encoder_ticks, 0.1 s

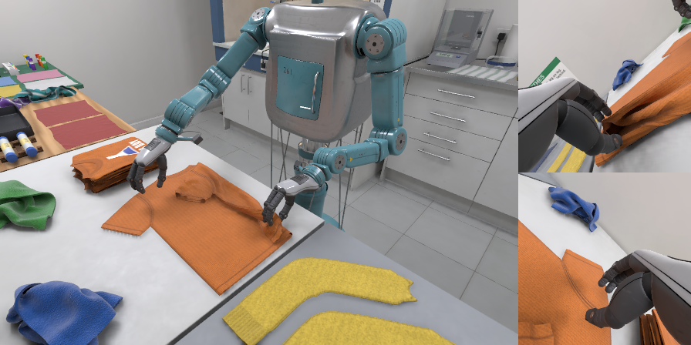R joints 59 4 -51 54 10 -52 42, 686 -61 876, 20 2 -98, 98 8 20, 40, tips 15 19 125, 22 75 125, 4 75 125. L joints -2 15 -3 110 -1 -29 16, 520 266 858, 57 -1 -82, -82 1 -57, 33, tips 15 -23 124, 21 -71 125, 4 -71 125. Torso joints 329. Base. Camera 941 654 1364, -58 -61 -54, -72 69 0
2718,2090,1473,2667,2161,1459,2521,40,15,19,125,22,75,125,4,75,125,2027,2217,2009,3299,2037,1714,2230,33,15,-23,124,21,-71,125,4,-71,125,329,0,0,2048

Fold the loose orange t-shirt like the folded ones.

2718,2090,1473,2667,2161,1459,2521,41,15,19,125,21,75,125,4,74,126,2027,2217,2009,3299,2037,1714,2230,25,15,-27,124,21,-67,125,4,-66,125,329,0,0,2048
